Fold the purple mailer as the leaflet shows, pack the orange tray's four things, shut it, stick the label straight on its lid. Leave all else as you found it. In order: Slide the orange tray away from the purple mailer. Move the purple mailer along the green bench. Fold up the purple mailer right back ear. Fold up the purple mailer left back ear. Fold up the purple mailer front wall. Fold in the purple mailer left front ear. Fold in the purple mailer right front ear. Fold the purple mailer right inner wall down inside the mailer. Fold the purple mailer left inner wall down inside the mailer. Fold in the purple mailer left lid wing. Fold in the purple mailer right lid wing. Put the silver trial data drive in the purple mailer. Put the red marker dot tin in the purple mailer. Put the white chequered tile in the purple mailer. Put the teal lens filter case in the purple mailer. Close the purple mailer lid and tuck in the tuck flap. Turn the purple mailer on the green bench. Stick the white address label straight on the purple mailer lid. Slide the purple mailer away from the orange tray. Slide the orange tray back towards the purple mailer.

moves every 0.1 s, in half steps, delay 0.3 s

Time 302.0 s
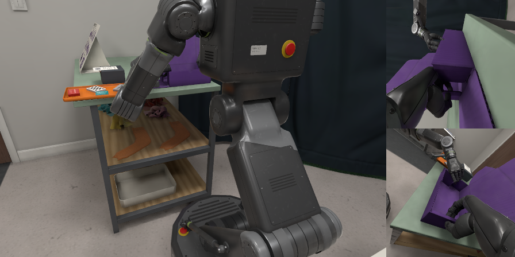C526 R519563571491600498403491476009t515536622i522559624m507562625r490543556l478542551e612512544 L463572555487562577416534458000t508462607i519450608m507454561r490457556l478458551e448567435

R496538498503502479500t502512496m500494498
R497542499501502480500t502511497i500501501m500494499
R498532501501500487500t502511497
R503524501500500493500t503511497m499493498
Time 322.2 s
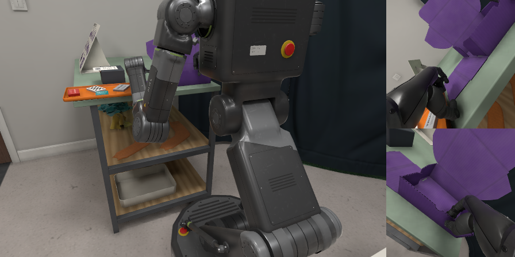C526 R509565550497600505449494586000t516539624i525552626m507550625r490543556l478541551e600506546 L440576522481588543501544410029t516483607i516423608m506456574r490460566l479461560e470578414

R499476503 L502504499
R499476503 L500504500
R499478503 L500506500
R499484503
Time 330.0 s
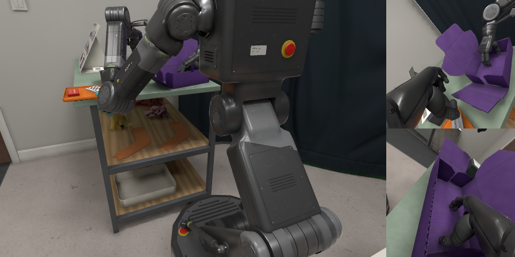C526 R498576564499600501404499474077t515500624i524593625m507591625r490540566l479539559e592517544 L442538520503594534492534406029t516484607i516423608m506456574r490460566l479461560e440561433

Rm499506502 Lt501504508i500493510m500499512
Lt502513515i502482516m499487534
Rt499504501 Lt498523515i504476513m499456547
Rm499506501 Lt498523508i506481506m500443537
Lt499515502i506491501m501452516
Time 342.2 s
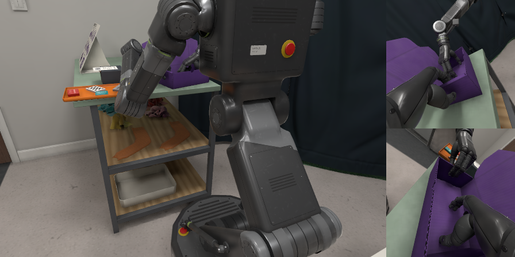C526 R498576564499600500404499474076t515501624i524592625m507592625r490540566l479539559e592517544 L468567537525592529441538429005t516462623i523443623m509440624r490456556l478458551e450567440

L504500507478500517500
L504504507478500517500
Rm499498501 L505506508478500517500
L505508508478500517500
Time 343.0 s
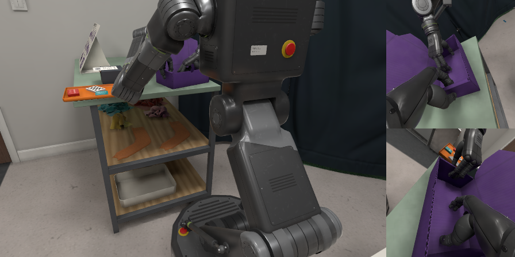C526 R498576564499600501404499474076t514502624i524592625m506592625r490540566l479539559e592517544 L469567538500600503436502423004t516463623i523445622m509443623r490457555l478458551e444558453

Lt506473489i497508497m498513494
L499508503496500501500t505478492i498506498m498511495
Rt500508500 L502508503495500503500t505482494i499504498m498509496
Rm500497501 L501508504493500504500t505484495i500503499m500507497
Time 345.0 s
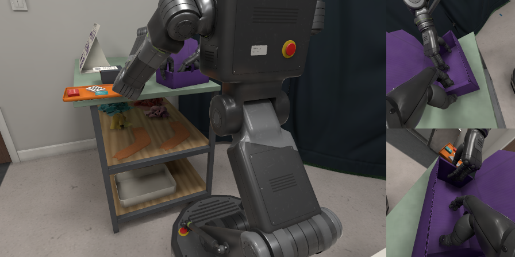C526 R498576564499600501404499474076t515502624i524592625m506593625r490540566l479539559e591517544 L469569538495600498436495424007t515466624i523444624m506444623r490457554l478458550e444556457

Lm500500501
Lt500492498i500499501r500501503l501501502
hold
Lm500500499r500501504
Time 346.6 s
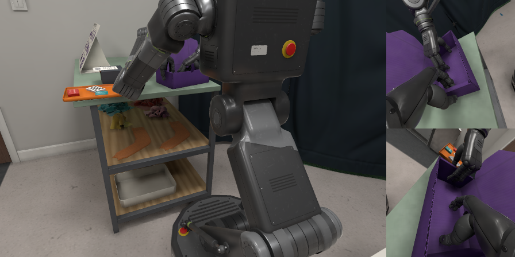C526 R498576564499600501404499474076t515502624i524592625m506592625r490540566l479539559e591517544 L469569538495600499436495424012t515468625i524441625m506442625r490458557l478461555e444556456

hold
Ll501500501
Rt503504501 Lr500501506
Lt501495499
L497530499t501496499m500499500
Rm501497500 Ll500500501
Rt503504501 Lr500501506
hold
Lr500501507
Rm500497501 Ll501500501
hold
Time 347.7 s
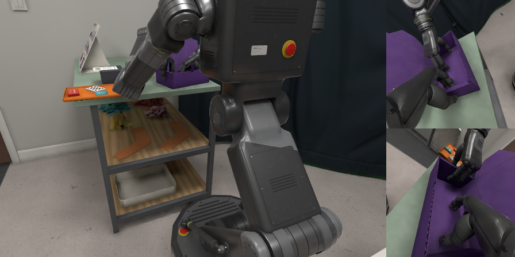C526 R498576564499600501404499474076t515501624i524592625m506592625r490540566l479539559e591517544 L469569538494600499436496424014t515469625i524440625m506441625r490459557l478461557e444556456

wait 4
Rm500498501 Lt500496499i500499500r500500505
Lt500501500i500495501m500495501l500500501
Rt504504501 Lt500508500i500490501m500488501r500501505
Lt500511499i500488500m500486500r500500505l500500502
Lt500510500i500491500
Lt500506500r499500507
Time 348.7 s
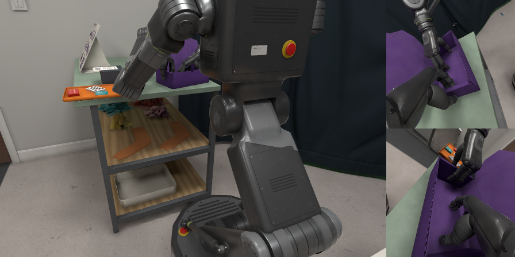C526 R498576564499600501404499473076t515502624i524592625m506592625r490540566l479539559e591517544 L469569539495600499436496423017t515470625i524437625m506438625r491460557l478461558e445556456

L495528496m500498500r499500508
Lr499500509
Rt503503500 Lr500500509
Lr500502512
Rt503502500 Lr500502512
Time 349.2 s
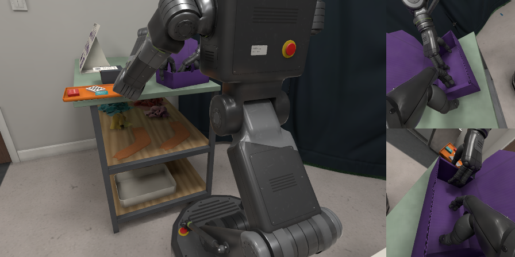C526 R498576564499600501404499473075t515502625i524592625m506593625r490540566l479539559e591517544 L470569539495600499436496424040t515481625i524426626m506426625r490459558l478461560e445556457

Lr500501513
L495524496r500499512
L495502496r500498513
L493478497r500497512
L496456501r499495511
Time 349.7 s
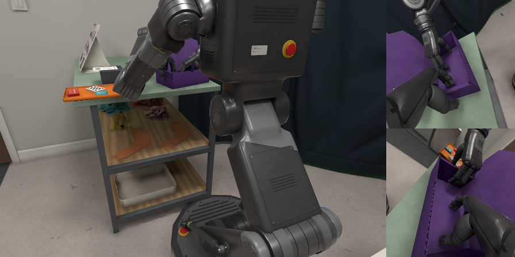C526 R498576564499600501404499473076t515502624i524592625m506593625r490540566l479539559e591517544 L470568539495600499436496424040t515481625i524426626m506426625r490462561l478461560e445556456

L499440503r500498501
Rm500499502 L503434501r500501495
L498440497497494495500r500503492
Rm499499502 L482456488493474486500r500501494
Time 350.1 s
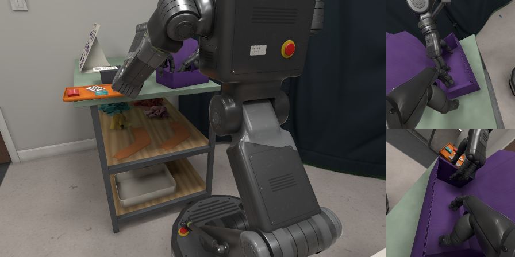C526 R498576564499600501404499473076t516500624i524592625m507591625r490540566l479539559e591517544 L468563538496600496436495423040t515481625i524426626m506426625r490459575l478461560e443554459

Rt502504501 L467472479489456476500r500500498e475496473
Rm499500501 L460480471489448472500r500500498e472502461
L460482471489448472500r500500498
Rt501504500 L461482470489448472500e484508461
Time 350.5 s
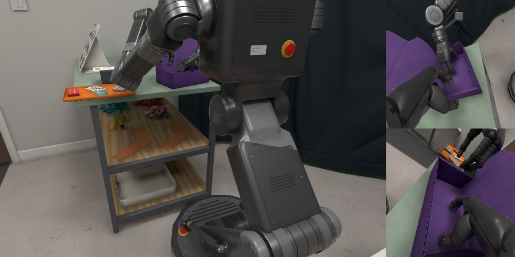C526 R498576564498600501404499473076t516501624i524592625m507591625r490540566l479539559e591517544 L467551537501600494442496419040t515481625i524426626m506426625r490461569l478461560e441549462

Rt501505500m499501501 L462482472487450473500e472496454
L462482472487450473500e474496453
L468484473489454476500
L483490485493472486500
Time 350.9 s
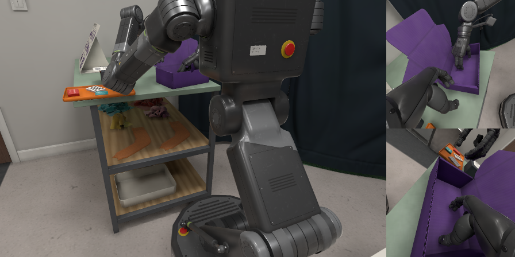C526 R498576564499600501404499473076t516501625i524592625m507591625r490540566l479539559e592517544 L460547530525596491476497403040t515481625i524426626m506426625r490460566l478461560e437550454

Rm499501501
Rt501505501 L501500504
hold
Rt501505501 Li500499500
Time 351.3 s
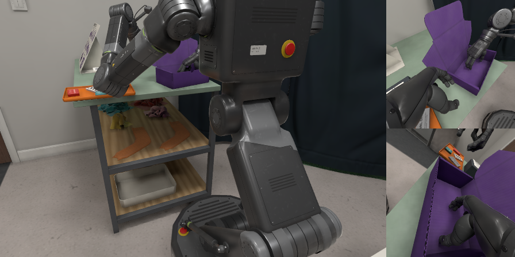C526 R498576564499600501404499473076t515501624i524592625m507592625r490540566l479539559e592517544 L454543525543590495506491401040t515481625i524426626m506426625r490460566l478461560e433550446

Rm498501501 Lt500504500i499493501m500506497
L501500502t500515501i496482501m499518485
Lt500525500i494477500m499529466
Rt501506501 Lt501525498i495480498m500524459
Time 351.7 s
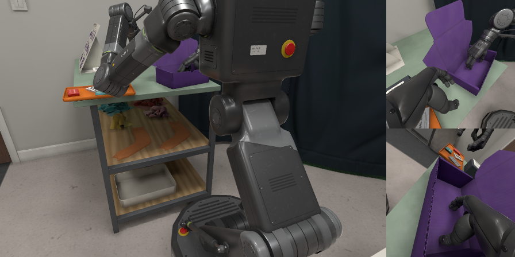C526 R498576564499600501404499473076t515501624i524592625m506592625r490540566l479539559e592517544 L454543525543590494506491401041t515482625i524424626m506427625r490460566l478461560e433550446

Lt501517497i495485497m501512467
Lm501502486
Lm500501494
Lm500500496
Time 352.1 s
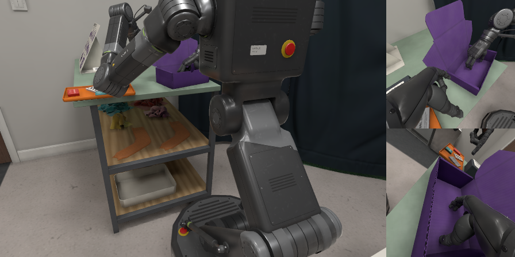C526 R498576564499600501404499473076t515501625i524592625m506592625r490540566l479539559e592517544 L454543525543590494506491401063t515507625i518400626m505456586r490460566l478461560e433550446

Rt502505500m499502501
hold
L486498507502490496500
Rm500502502 L448496522507466481500
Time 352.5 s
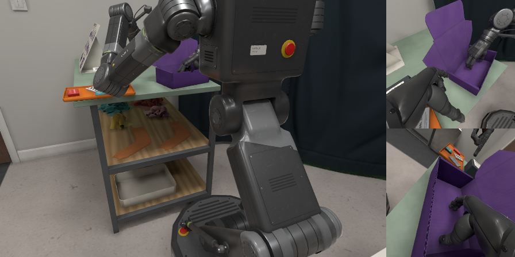C526 R498576564499600501404499473076t515502625i524592625m506592625r490540566l479539559e591517544 L454543525543590494506491401071t515512623i515394624m506457575r490460566l478461560e433550446

L418496539509444470500
L415500556511436466500
L446506567511440469500
Rt501505501 L505514573510452475500
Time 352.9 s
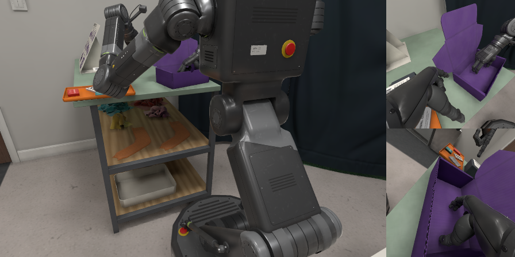C526 R498576564499600501404499473076t515502624i524592625m506593625r490540566l479539559e592517544 L447543528551586505521493403071t515512623i515394624m506457574r490460566l478461560e433551445

L546514566507466486500
L537506538503482493500
Rm499502501 L513500513
hold
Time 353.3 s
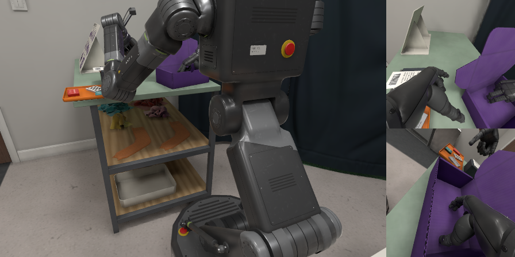C526 R498576564498600501404499473076t515501624i524592625m507592625r490540566l479539559e592517544 L441544543560573532555491417071t515512623i515394624m506457574r490460566l478461560e438556447

hold
hold
Rm498502501
Rt500505500 L503502501
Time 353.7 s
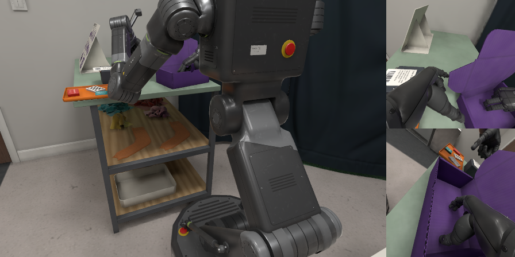C526 R498576564499600501404499473076t515502625i524592625m507592625r490540566l479539559e592517544 L444544546560572536559491420071t515512623i515394624m506457574r490460566l478461560e442558450

hold
hold
Rm499502501
Rt501505501
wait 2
L512500485501500502500
L522500469
L532498457505502504500
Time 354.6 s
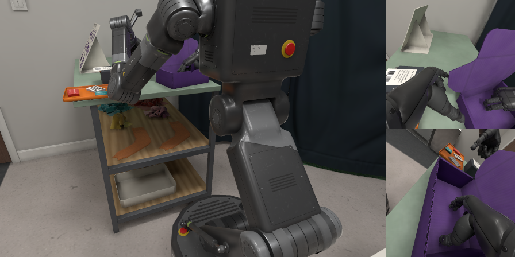C526 R498576564499600501404499473076t515502624i524592625m506592625r490540566l479539559e592517544 L444544546560572536559491420071t515512623i515394624m506457574r490460566l478461560e442558449

L536496457512504507500
L544498461513504508500
L548498471512504511500
Rm499503501 L551498483510504515500
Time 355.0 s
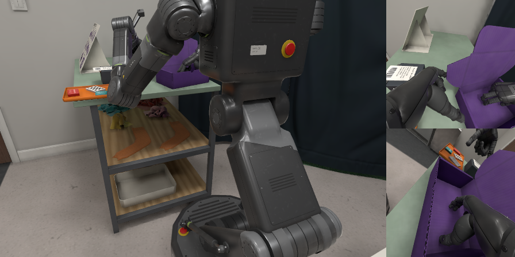C526 R498576564499600501404499473076t515502625i524592625m506592625r490540566l479539559e592517544 L448544540559572537559493420072t515512623i515394624m506457574r490460566l478461560e443561444

L551500493507504517500i501502501e520516494
L550500503506504520500i501503501
L550504510506502520500
L549508520509502521500i502503502
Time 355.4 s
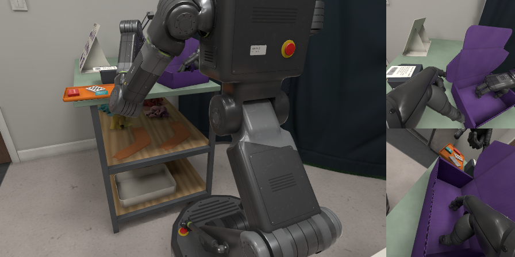C526 R498576564499600501404499473076t515501625i524592625m506592625r490540566l479539559e592517544 L458544533553573542557506418072t515512623i514393623m506457574r490460566l478461560e447566437

L545510528510500522500
Rt501504500 L540510536510498529500i503503501
L536512544506494534500
L529516551504492538500
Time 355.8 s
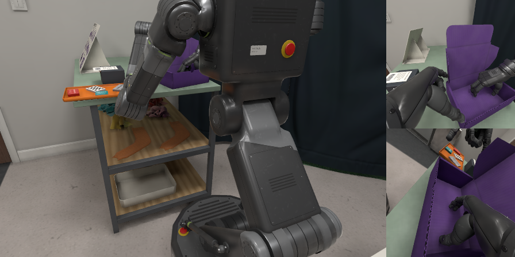C526 R498576564499600501404499473076t515502625i524592625m506592625r490540566l479539559e592517544 L467545535542578546555518418072t515512623i514393623m506457574r490460566l478461560e451568438

Rm500503502 L519518554504490538500
L507520555505486540500i502495499
L499518553504486538500i501493498
Rt501504501 L491514544502490525500i501492497
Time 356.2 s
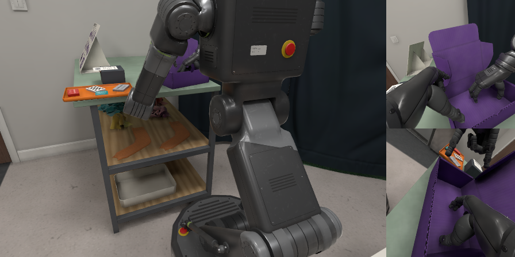C526 R498576564499600501404499473076t515502624i524592625m506593625r490540566l479539559e592517544 L474548544517584552551537423068t515512623i516401626m506457574r490460566l478461560e458569446

L483506533i500493497
Rt501504501m499502501 L487502516
L495500503499502498500i499493497
L506496484499504491500
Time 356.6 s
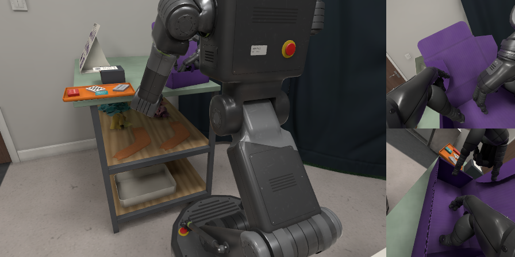C526 R498576564498600501404499473075t515502624i524592625m507593626r490540566l479539559e592517544 L473551554495584554548550427070t515512623i517397625m506457574r490460566l478461560e461569451

L511490462498506482500i498492497
L501486440495512463500
Rt501503500 L484480429493518445500e462500449
Rm499501500 L464478430490516442500
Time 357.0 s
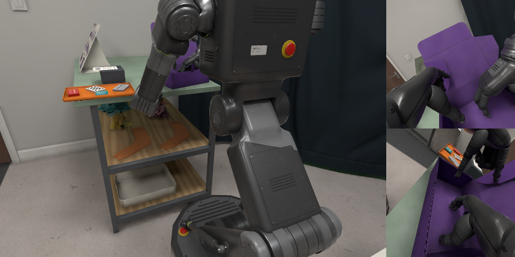C526 R498576564499600501404499473075t515502625i524592625m506593626r490540566l479539559e592517544 L473550554497584554548549427070t515512623i516396624m506457574r490460566l478461560e460569451

L454478437489512450500
L468482440492506469500i500503501
L488486441i500504502
L499492462
